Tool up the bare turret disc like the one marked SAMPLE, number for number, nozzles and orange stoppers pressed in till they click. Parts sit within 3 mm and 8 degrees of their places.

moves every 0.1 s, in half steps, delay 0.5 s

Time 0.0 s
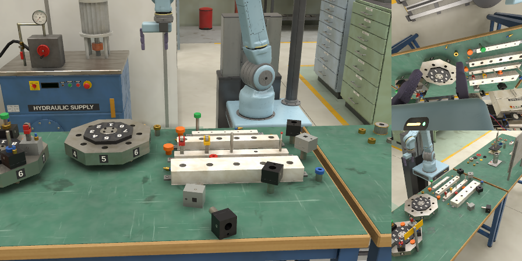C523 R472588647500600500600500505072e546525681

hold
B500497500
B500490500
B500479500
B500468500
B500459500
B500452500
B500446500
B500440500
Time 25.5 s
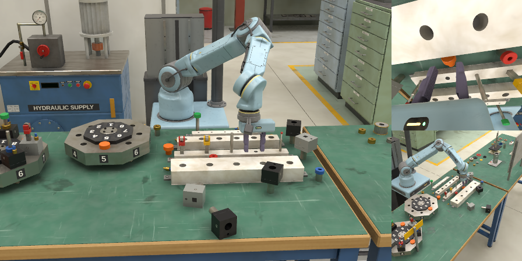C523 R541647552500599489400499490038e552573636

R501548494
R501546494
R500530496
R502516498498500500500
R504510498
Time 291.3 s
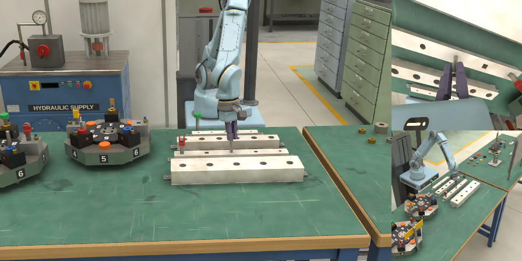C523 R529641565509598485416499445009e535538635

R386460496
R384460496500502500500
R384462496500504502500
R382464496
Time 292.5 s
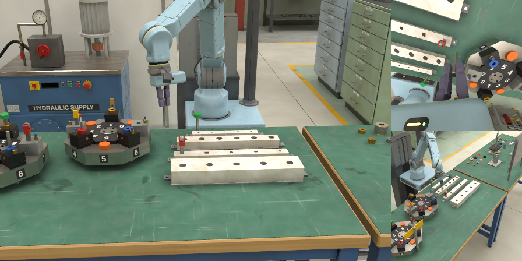C523 R472612563509598484414500450009e513536637

R482526498
R496520500
R500510500
R500504500
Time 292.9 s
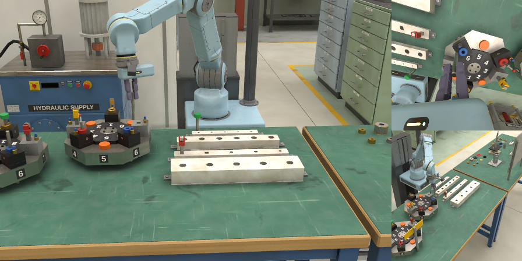C523 R449608563508598484412499452009e500542630

hold
hold
hold
R500502500500500498500
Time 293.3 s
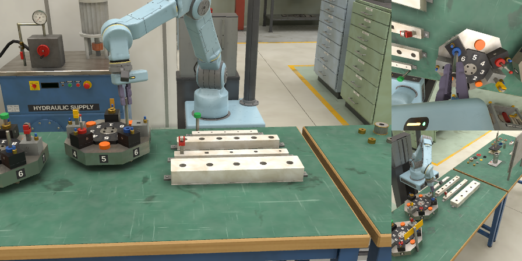C523 R446612562508598484412499452009e498544628

R500504500500500496500
R498506500
R498508500
R500510500
R500512500
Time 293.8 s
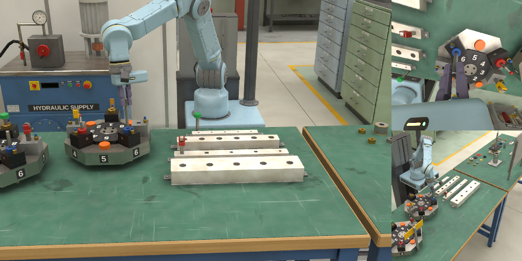C523 R446612562508598484412500452009e498544628

R502512502
R500510502
R500510500
R500512500
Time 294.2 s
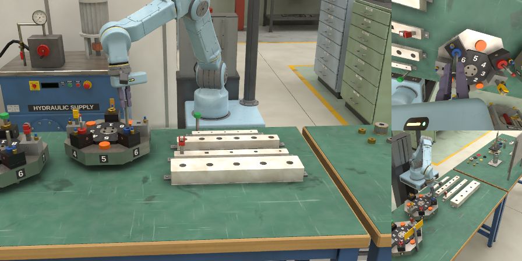C523 R446614562509598484412501452009e497544627

R500510500
R500510500
R500512500
R500512500
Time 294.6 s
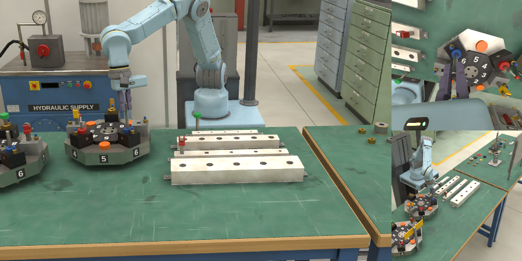C523 R446617563509598484412501452009e497545627

R500510500
R500510500
R500512500
R500512500
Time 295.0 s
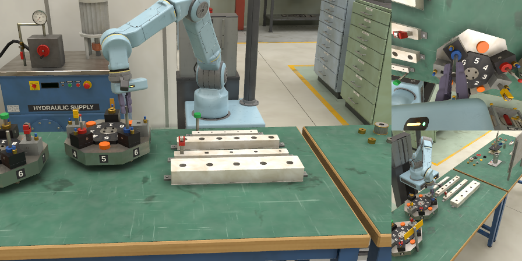C523 R446619563509598484412501452009e497545626

R500510500
R500510500
R500510500
R500510500
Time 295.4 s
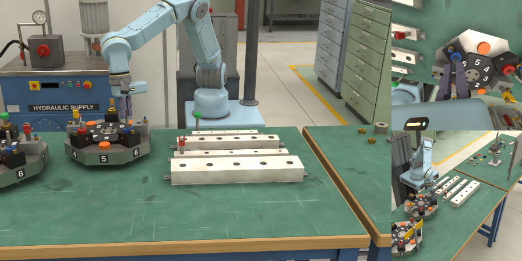C523 R446622563509598484412501452009e497546626

R500508500
R500508500
R500512500
R500500500
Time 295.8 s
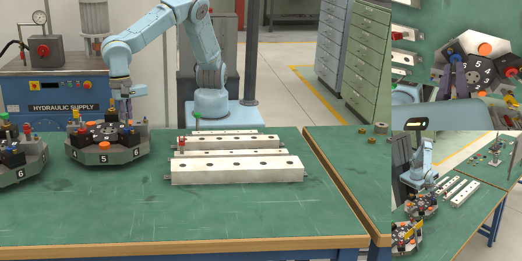C523 R446624563509598484412501452009e497546625

hold
hold
hold
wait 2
R500500500500500500510
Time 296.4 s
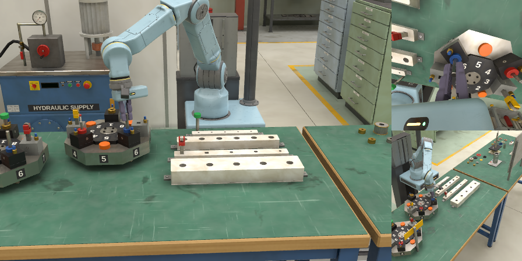C523 R446625563509598484412501452009e497546625

hold
hold
hold
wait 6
R498500498
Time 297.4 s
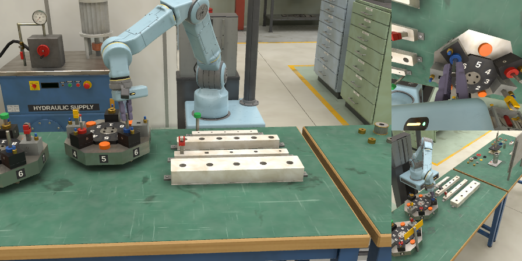C523 R446625563509598484412501452013e497547625

R494498497
R496482498
R502462500
R518448502500506500500
R536452504500512500510
R566490505502520500500
R590534507502528502500
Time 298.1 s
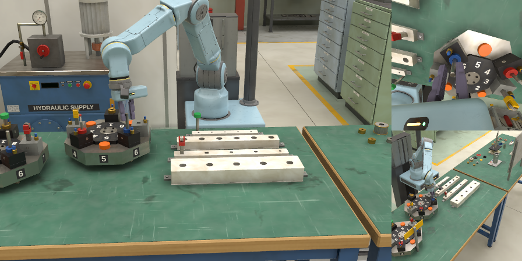C523 R445624562509598484412501452019e496547625

R600556506502532502500
R597558510500532502500
R588554509500528500500
R576548508500524500500
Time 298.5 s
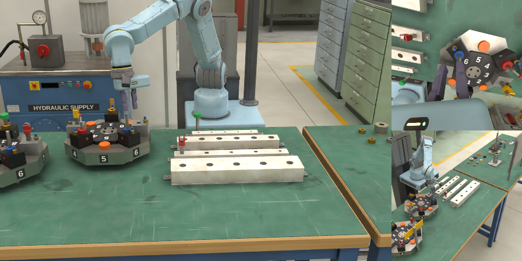C523 R450615562509598484410501456019e500543628

R558538506500518500500
R540526504500512500500
R526516503500508500500
R518510500500506500500
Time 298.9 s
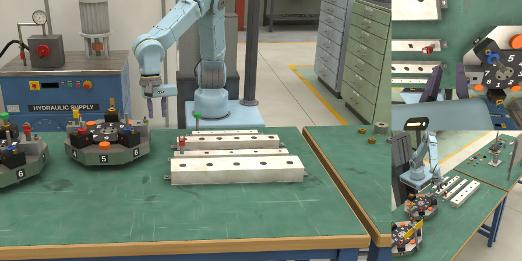C523 R470625564503598483403499477029e515539631

R510506501
hold
R500500500
hold
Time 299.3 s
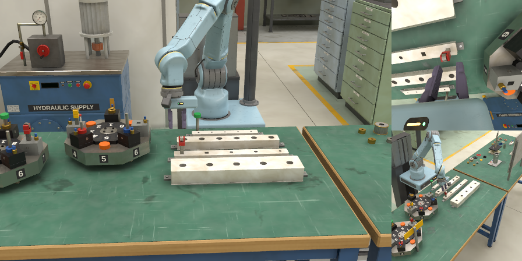C523 R484633566501598483400499493029e524540631

hold
hold
R501524494500502500500
R501546490500504502500
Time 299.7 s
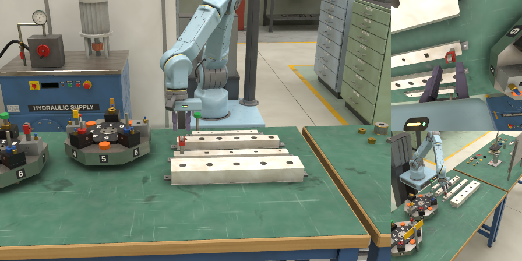C523 R486635566500598482400499494029e525540631

R499546490
R500530496500502500500
R502516498
R508508499
hold
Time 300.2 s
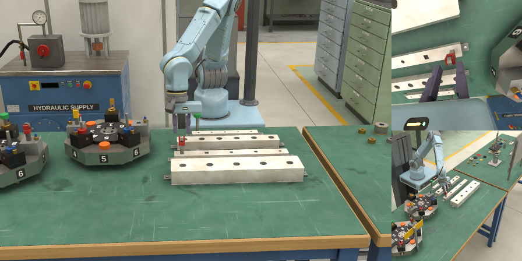C523 R486638565500598482400499496029e525541630

hold
R500500498
R500500498500500500480
hold
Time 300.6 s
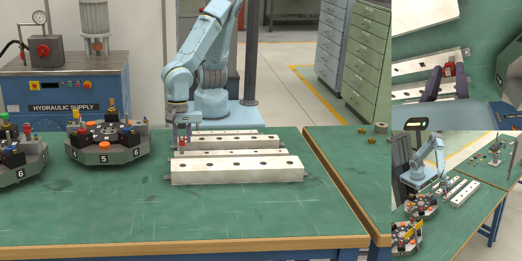C523 R486644564499598483400499497029e526544625

hold
hold
hold
hold
hold
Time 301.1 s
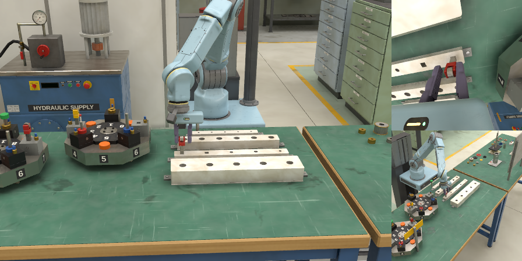C523 R487644564499598483400499497026e526544625

hold
R500482502
R500462502500498500500
R493438505502492500500
R485426509502480500500
R468428515504454502500
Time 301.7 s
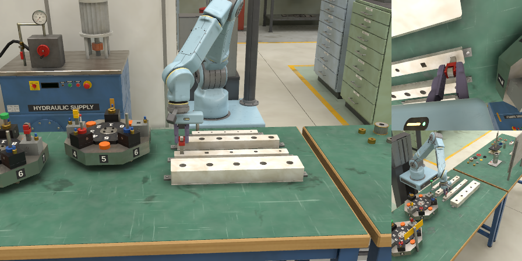C523 R487644564499598483400499497019e526544625

R451440523506430503500
R443446526506422501500
R443446528504420500500
R443448528502418500500
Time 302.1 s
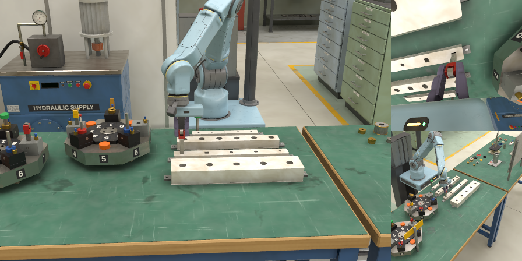C523 R486634564500599483400499492019e525539631

R443450526500418498500
R443458526498418496500
R443470526498420496500
R449486525498428496500
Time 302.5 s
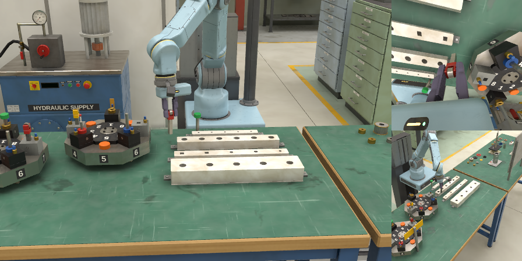C523 R475621569506599488417498444019e513535637

R458500520497438494500
R472518513496458496500
R487532507498480498500
R498530502500494500500
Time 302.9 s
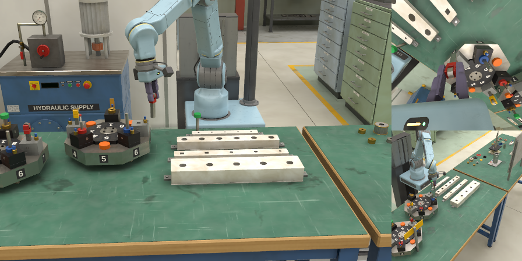C523 R464612575513599493459499409019e505535640

R498522500
R500512500
hold
hold
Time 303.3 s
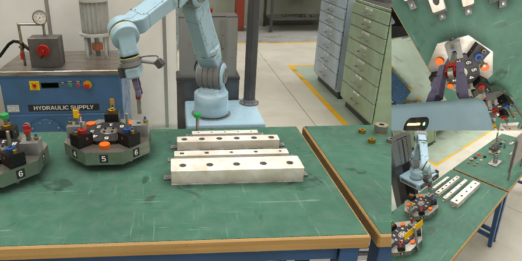C523 R455612579519598498504498400019e496537639

hold
hold
hold
R498502502502500502500
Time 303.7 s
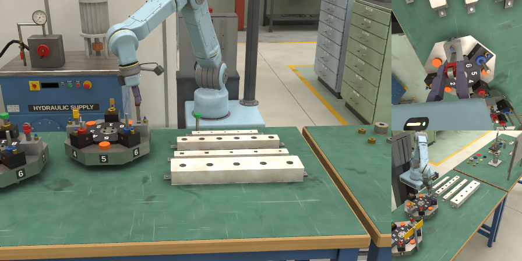C523 R455617579519598499506498400019e495538638

R498506502504500502500
R500510500
R500512500
R500512500
R500510500
R500512500
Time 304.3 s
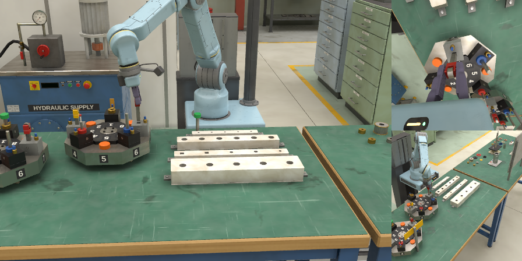C523 R454617580518598500506499400019e495538638

R500512500
R500510500
R500510500
R500510500
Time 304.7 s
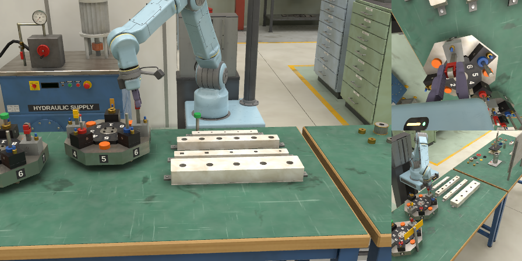C523 R454620579518598500506499400019e495538637

R500510500
R500510502
R500510502
R500510500
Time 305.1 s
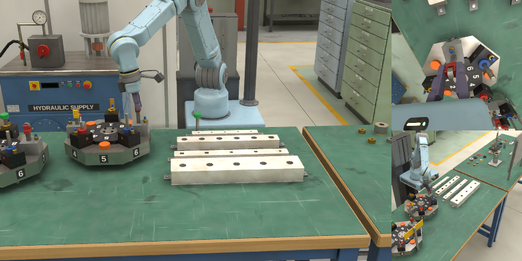C523 R454623579518598501506499400019e495539636

R500508500
R500508500
R500506500
R500510500
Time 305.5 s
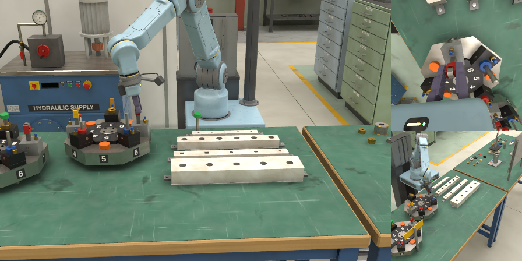C523 R454625579518598500506499400019e494540635

R500512500
R500500500
hold
hold
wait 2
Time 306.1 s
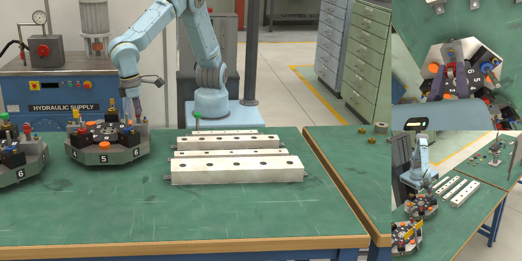C523 R454626579518598500506499400019e494540635

hold
R500500500500500500510
R500500500500500500509
hold
hold
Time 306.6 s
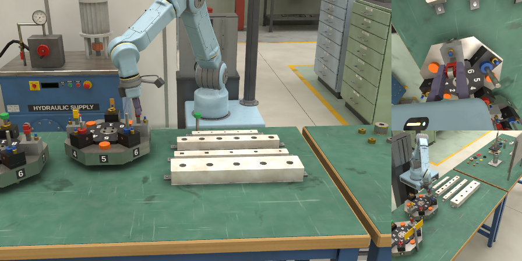C523 R454626579518598500506499400019e494540635

hold
hold
R500500498
R501498494
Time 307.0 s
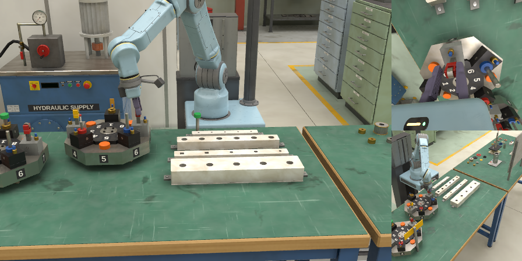C523 R454626579518598500506499400028e494540635

R500482496
R502462500500500498500
R513448511501500490500
R532452525504498480506
R558488546508494465500
R578528562509492449500
R587544569508490441500
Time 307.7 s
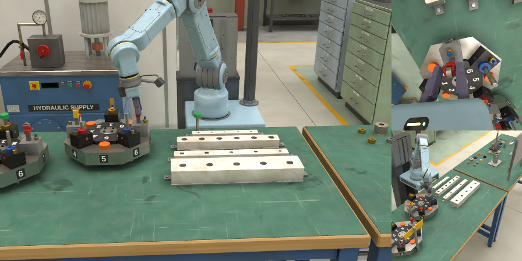C523 R454623579518598501506500400028e495539636

R589544572508490441500
R589544572508492441500
R585544569508492441500
R578538564506494446500
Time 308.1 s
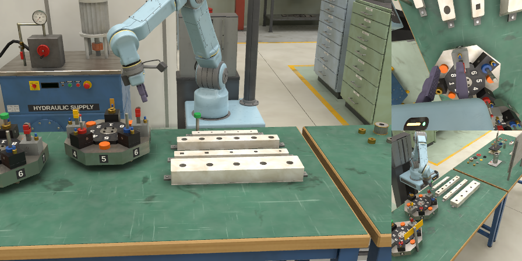C523 R464618586537593505508502400034e493537641

R567532555505494452500
R552524544504496462500
R535518530503498474500
R524512523502498482500
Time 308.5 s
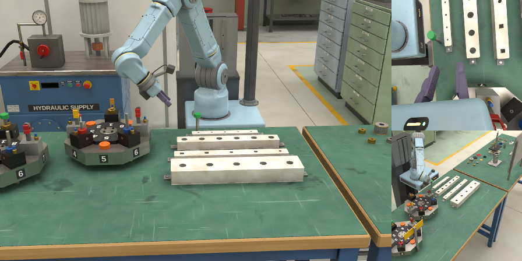C523 R483627602573567513516502401034e487539640

R515508514501498488500
R507504507501500494500
R504502502
hold
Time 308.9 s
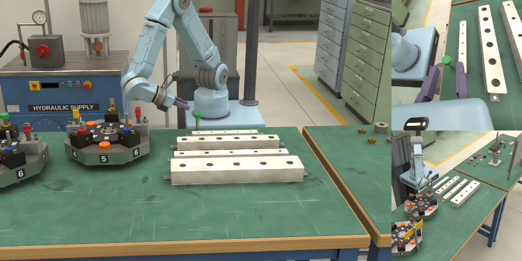C523 R495633612589543517519500402034e481543637

R500500500
hold
hold
hold
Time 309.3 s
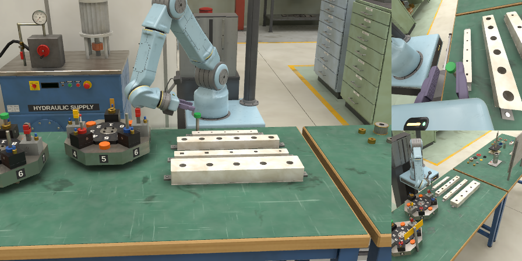C523 R499635615592534518520499402034e478545636

R512520503500498500500
R523538506500496500500
R523538506
R516526506
R507514507
R501506508
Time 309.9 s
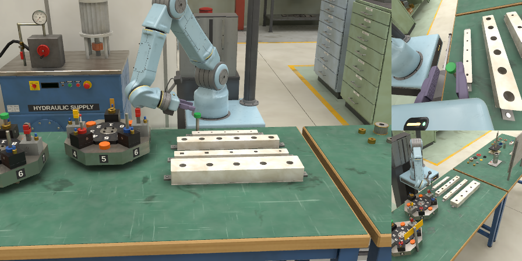C523 R499635615592534518520498402034e478546635

R499502506
hold
R500500500500498500478
R500500500
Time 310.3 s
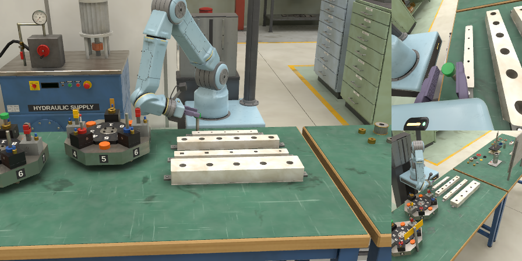C523 R504642617592534520521499402034e478549631

hold
hold
hold
hold
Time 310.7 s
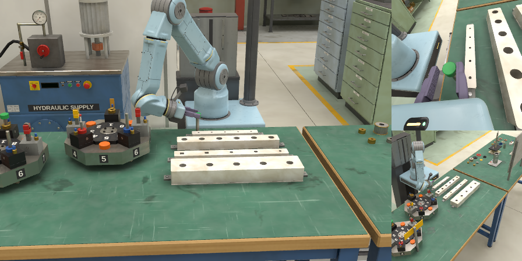C523 R504643618592534520521499402034e478549631

hold
hold
R498484500500502500500
R494466499500504500500
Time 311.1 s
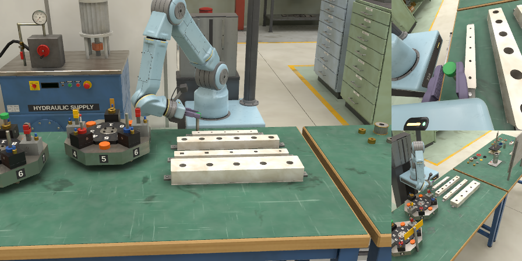C523 R504643618592534521522499403025e478550630

R472456495500510502500
R445454488500518502500
R419454484500526502500
R406458480500532502500
R398458479500534502500
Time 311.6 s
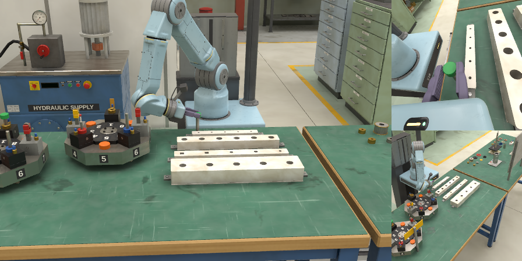C523 R503640618592534520521499402025e479547633

R396458479500534502500
R396458479500534500500
R394458479500536498500
R393458481498536500500
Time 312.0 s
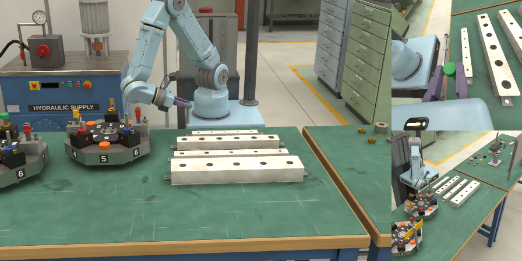C523 R490631615593536505506499400025e475543642

R396458479498534500500
R396458479498534498500
R396460479498534496500
R406464480496532496500
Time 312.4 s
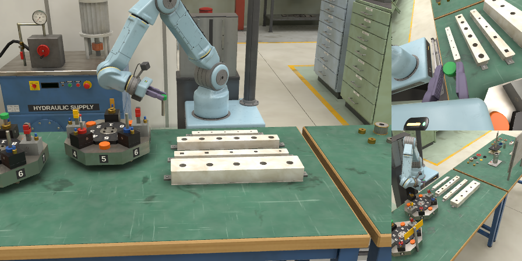C523 R466621610591537481480499402025e469543649

R419472484496528498500
R447496488498518498500
R471518493500510498500
R486526495500506500500
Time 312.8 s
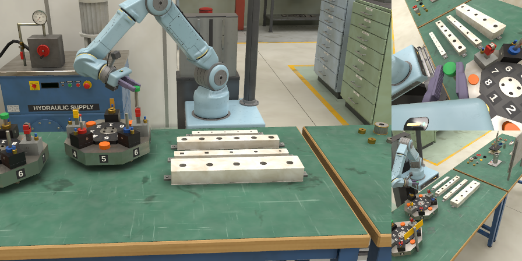C523 R446613607584536461458499409025e463545652

R496520498
hold
R502504500
hold
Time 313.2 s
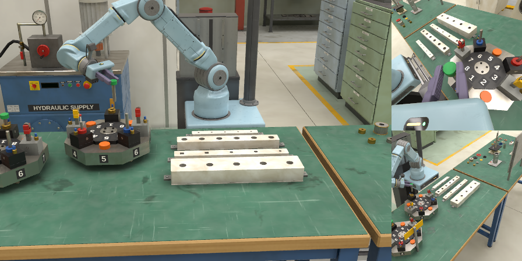C523 R428608603576534444441499419025e457549653

R500500500
hold
hold
hold
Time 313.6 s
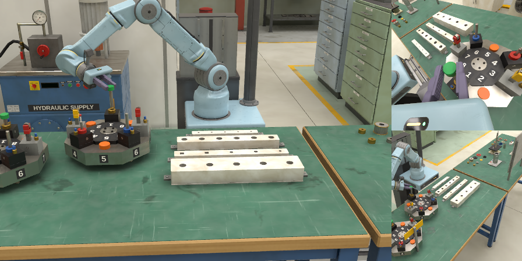C523 R426612603574534442439498421025e456551651

R500502500498500498500
R500506500
R498508500
R500510500
R500510500
R500512500
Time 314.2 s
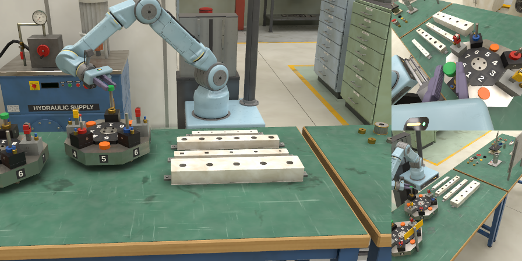C523 R426612603574534442439499421025e456551651

R500512500
R500512498500500498500
R502510500
R502510500
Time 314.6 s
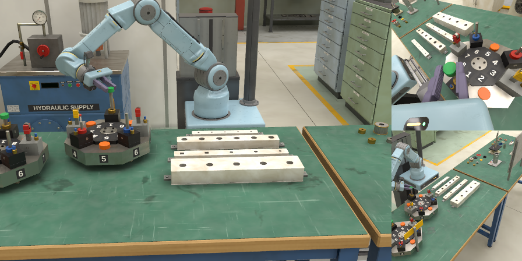C523 R426614603575533442439498421025e455552651

R500510500
R500510500
R500512500
R500512500
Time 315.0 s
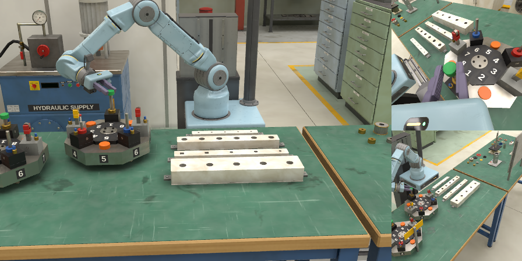C523 R426616603575533442439499421025e454553651

R500510498
R500510500
R502510500
R500512500
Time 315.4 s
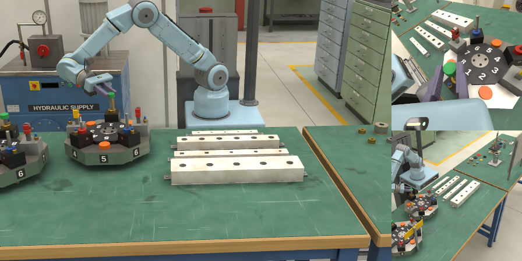C523 R426619603575533442439499421025e453555650

R500512500
R500510500
R502508500
R500508500
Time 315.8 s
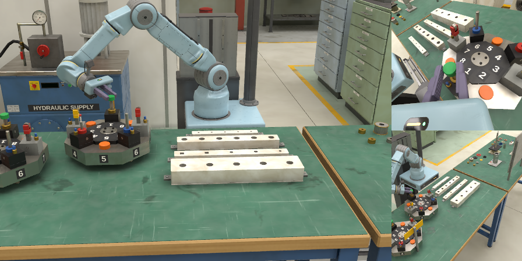C523 R426621603575533442439499421025e452556649

R500508500
R500500500
hold
hold
